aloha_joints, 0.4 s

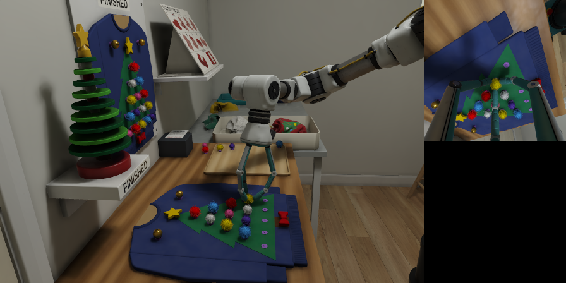R joints 55 36 -61 101 -116 85 115, 513 -35 861, 13 22 -97, -50 86 13, 21, tips 0 -16 199, 15 9 199, -15 9 198. Torso joints 386. Base. Camera 466 717 1281, 17 -93 -32, -98 -16 -6
[0.960, 0.630, -1.062, 1.758, -2.030, 1.487, 2.011, 0.12, 0.000, -0.016, 0.199, 0.015, 0.009, 0.199, -0.015, 0.009, 0.198, 0.386, 0.000, 0.000, 0.000]

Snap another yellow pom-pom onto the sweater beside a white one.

[0.939, 0.624, -1.074, 1.734, -2.048, 1.461, 1.995, 0.03, 0.000, 0.001, 0.193, -0.007, -0.004, 0.191, 0.007, -0.004, 0.190, 0.385, 0.000, 0.000, 0.000]
